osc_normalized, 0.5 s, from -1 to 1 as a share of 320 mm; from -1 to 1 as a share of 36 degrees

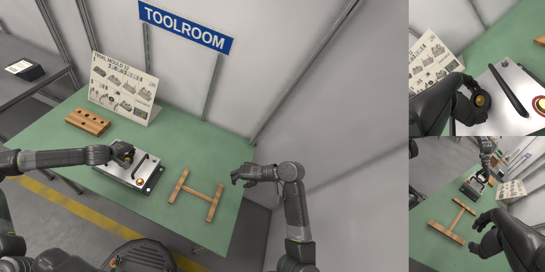R 458 -333 239, 0 0 -100, 17 99 0, 29, tips 15 25 124, 23 69 126, 6 69 125, -10 40 66, -21 39 60. L 485 184 107, 1 0 -100, -99 17 -1, 51, tips 15 -12 125, 24 -78 126, 6 -78 125, -10 -42 56, -22 -42 51. Base. Camera 127 -112 927, 60 -3 -80, 20 -96 19

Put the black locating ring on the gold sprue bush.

[0.000, 0.000, 0.000, 0.000, 0.000, 0.000, 0.38, 0.000, 0.000, 0.000, 0.000, 0.000, 0.000, 0.000, 0.000, 0.000, 0.000, 0.000, 0.000, 0.000, 0.000, 0.000, -0.001, 0.000, -0.022, 0.000, 0.000, 0.000, 0.24, -0.004, 0.030, 0.004, 0.002, -0.010, 0.003, 0.000, -0.014, 0.004, 0.000, 0.000, 0.000, 0.000, 0.000, 0.000, 0.000, 0.000, 0.000]
